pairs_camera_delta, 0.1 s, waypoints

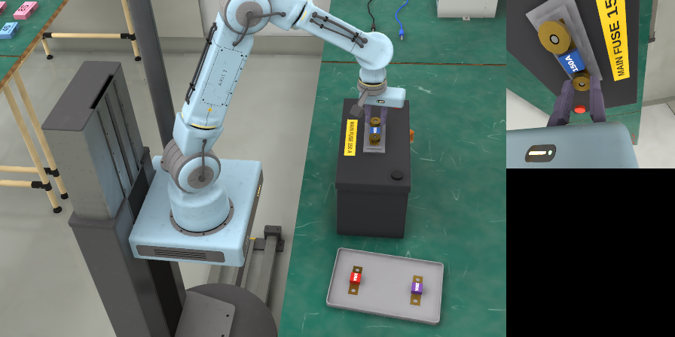R 291 -126 1578, 8 74 67, -95 -14 27, 25. Base. Camera 1222, -9 -74 -67

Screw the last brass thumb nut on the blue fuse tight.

position x=+5 y=-5 z=+4 rotation rx=+3.4 ry=+28.5 rz=+26.1 grip=-24 | base forward=+0 left=-1 turn_left=+0.0
